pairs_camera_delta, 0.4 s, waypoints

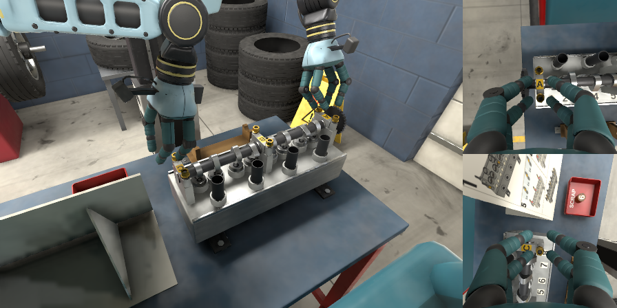R -120 -8 469, -23 83 51, -58 -54 61, 20, tips 19 -18 132, 19 18 130, -19 18 131, -19 -19 131. L 221 -122 596, 19 93 31, -91 29 -31, 21, tips 19 19 131, 19 -19 131, -19 -18 131, -19 18 131. Base. Camera 509, 0 -75 -66

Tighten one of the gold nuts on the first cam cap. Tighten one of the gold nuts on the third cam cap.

R: position x=+14 y=+5 z=-6 rotation rx=+0.0 ry=-43.6 rz=-38.6 grip=+1 index index_x=+0 index_y=+1 index_z=+0 middle middle_x=+0 middle_y=+0 middle_z=+0 ring ring_x=+0 ring_y=+0 ring_z=+0 | L: position x=+7 y=-8 z=+5 rotation rx=-4.1 ry=-40.6 rz=-42.0 grip=-1 thumb thumb_x=+0 thumb_y=-1 thumb_z=+0 index index_x=+0 index_y=+0 index_z=+0 middle middle_x=+0 middle_y=+0 middle_z=+0 ring ring_x=+0 ring_y=+0 ring_z=+0 | base forward=+0 left=+0 turn_left=+0.0
